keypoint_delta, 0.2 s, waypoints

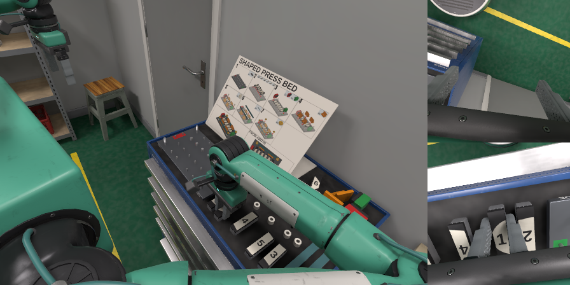R 52 571 387, 0 100 -2, -59 1 81, 21. L -428 317 665, 0 100 0, -73 0 69, 110. Base. Camera 593, 3 64 76, 100 -5 0

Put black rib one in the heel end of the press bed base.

R499486502493500509507500492 L500500500500500500500500500 B500500500
